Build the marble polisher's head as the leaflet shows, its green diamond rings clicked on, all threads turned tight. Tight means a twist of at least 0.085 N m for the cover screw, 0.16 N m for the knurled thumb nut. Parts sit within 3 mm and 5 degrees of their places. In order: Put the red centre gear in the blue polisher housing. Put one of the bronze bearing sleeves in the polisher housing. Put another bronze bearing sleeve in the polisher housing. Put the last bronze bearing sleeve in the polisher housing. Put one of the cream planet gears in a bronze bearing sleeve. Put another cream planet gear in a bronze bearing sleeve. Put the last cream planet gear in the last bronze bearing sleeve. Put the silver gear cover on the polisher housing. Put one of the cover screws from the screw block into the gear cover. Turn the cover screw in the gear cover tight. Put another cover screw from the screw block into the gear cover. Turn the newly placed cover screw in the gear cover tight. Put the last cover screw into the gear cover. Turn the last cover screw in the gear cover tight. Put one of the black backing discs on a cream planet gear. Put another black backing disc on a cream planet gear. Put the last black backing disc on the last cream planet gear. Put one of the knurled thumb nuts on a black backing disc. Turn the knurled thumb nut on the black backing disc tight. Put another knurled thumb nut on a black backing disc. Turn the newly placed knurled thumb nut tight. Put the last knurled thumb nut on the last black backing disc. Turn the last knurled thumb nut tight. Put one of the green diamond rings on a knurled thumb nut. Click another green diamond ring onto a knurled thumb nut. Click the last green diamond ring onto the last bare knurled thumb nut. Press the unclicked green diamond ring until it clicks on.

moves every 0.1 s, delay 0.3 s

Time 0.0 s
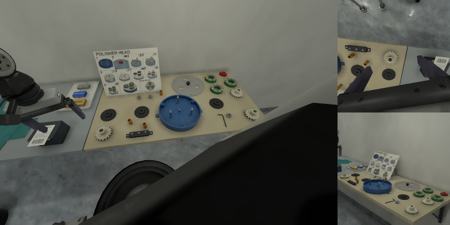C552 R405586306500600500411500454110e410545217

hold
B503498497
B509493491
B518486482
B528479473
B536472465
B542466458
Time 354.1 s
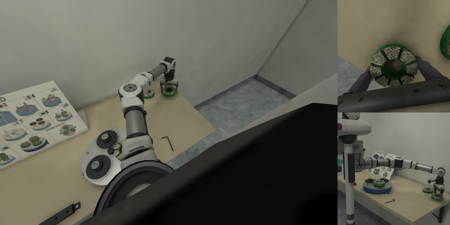C552 R501643414500600501400500506098e462579332

R472475463500492500500
R468485458499491499500
R467491457499491499500
R466496457499491500500
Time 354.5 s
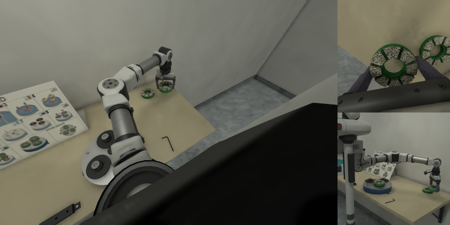C552 R493628404499600501400499499098e449569327

R467497457499490500500
R467496456499490500500
R466496456500491500500
R466497456500491499500
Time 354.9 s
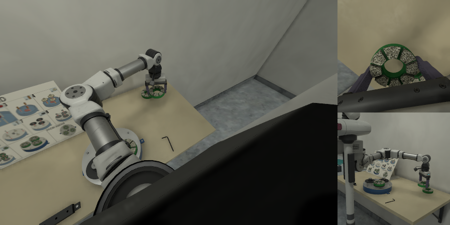C552 R479624386499600501401499486098e430565313

R466497457499490499500
R466496457499490500500
R467496457499491500500
R467496457500491500500
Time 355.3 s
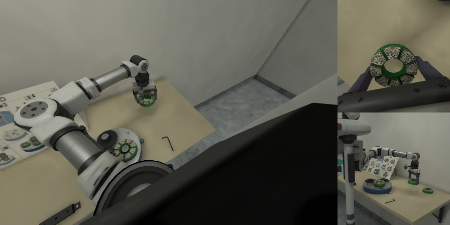C552 R464623368500600501404500472098e415563295

R466497457500490500500
R466497457499490500500e487503447
R467496457499491500500e491502447
R467496457500491500500
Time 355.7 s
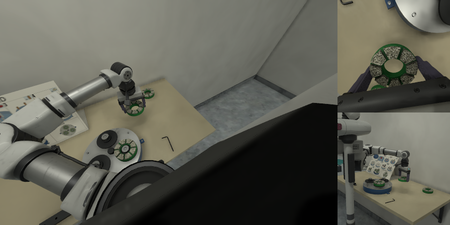C552 R450621350499600501409500459098e405561274

R467497457500491500500
R467498457499491500500
R468499459499491500500
R472502465500492500500
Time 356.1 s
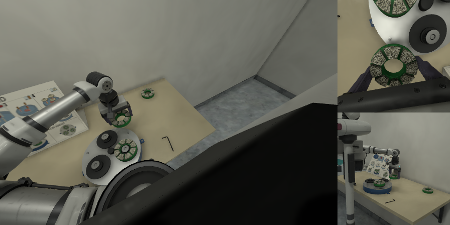C552 R435620332499600501416500446098e401562250

R478505473500494500500
R487508483500496500500
R494508492
R498504497
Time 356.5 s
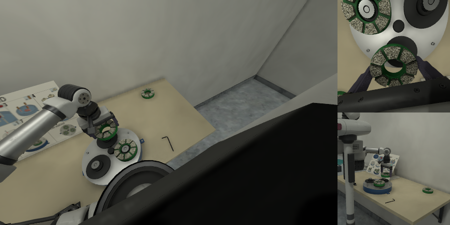C552 R422620316499600501423500436098e402562228

hold
hold
hold
R500501501
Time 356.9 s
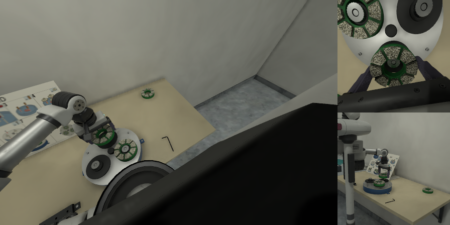C552 R420623312499600501424500435098e404564222

R500504501
R500507501
R500509500
R500512500
R500514500
R501513500
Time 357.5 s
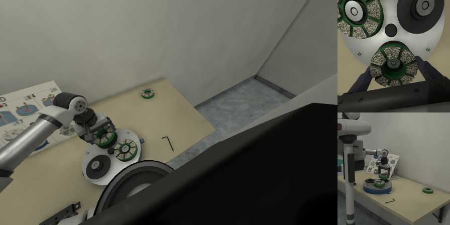C552 R420625312499600501424500435098e403565222

R501510500
R500505500
hold
R500501500
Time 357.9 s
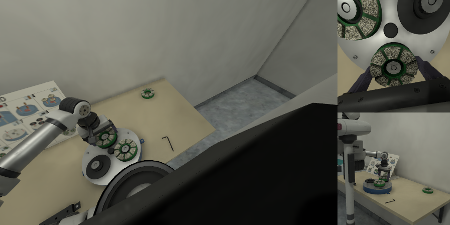C552 R420630312499600501424500435098e403567223

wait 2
R500505500
R500509500
R500512500
R500515500
R500515500
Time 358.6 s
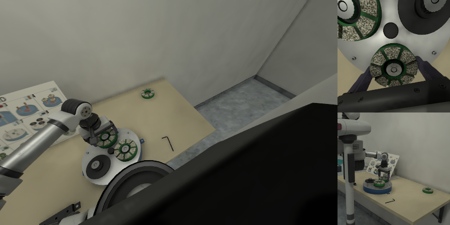C552 R420632312499600500424500435098e403568223

hold
hold
hold
R500510500
